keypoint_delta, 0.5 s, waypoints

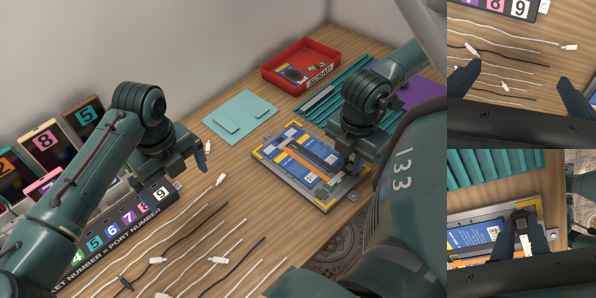R 173 627 450, 0 100 1, 64 0 -77, 21. L -175 527 369, 0 100 0, 77 0 64, 110. Base. Camera 655, -12 76 64, 99 16 0

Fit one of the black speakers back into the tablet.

R500499500490500512509500489 L500499500 B500500500
